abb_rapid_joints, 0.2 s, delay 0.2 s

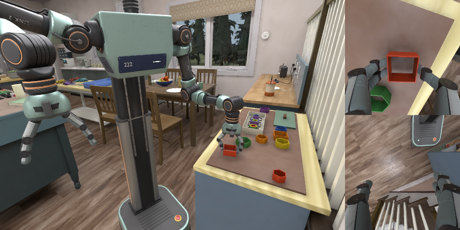R joints -19 111 130 -87 62 133, 363 -369 309, 0 0 -100, 0 100 0, 126, tips 0 -75 146, 12 74 147, -12 74 147. L joints -8 14 104 14 -95 40, 378 304 46, 1 0 -100, -80 -60 0, 55, tips 0 36 145, 12 -36 146, -12 -36 146. Torso joints 842. Base. Camera 849 -337 534, -78 51 -36, 56 83 -5
T_ROB_R: MoveAbsJ [-19.2,111.4,130.0,-86.5,61.8,132.7], vmax, fine, tool0;
T_ROB_R: g_MoveTo 126.1;
T_ROB_R: Set_thumb [0.0,-74.9,145.6];
T_ROB_R: Set_index [11.5,73.7,146.7];
T_ROB_R: Set_middle [-11.5,73.7,146.7];
T_ROB_L: MoveAbsJ [-7.7,14.1,103.7,14.1,-95.1,40.3], vmax, fine, tool0;
T_ROB_L: g_MoveTo 55.3;
T_ROB_L: Set_thumb [0.0,36.5,145.0];
T_ROB_L: Set_index [11.5,-36.2,146.3];
T_ROB_L: Set_middle [-11.5,-35.8,146.3];
Set_torso [841.5];
Set_base [0.0,0.0,0.0];

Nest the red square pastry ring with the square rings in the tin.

T_ROB_R: MoveAbsJ [-19.3,111.8,130.1,-86.3,61.4,132.8], vmax, fine, tool0;
T_ROB_R: Set_index [11.5,73.6,146.8];
T_ROB_R: Set_middle [-11.5,73.6,146.8];
T_ROB_L: MoveAbsJ [-7.7,23.1,110.0,23.3,-100.5,54.0], vmax, fine, tool0;
T_ROB_L: g_MoveTo 40.4;
T_ROB_L: Set_thumb [0.0,25.8,143.2];
T_ROB_L: Set_index [11.5,-27.4,145.2];
T_ROB_L: Set_middle [-11.5,-27.0,145.3];
Set_base [0.0,0.1,0.0];
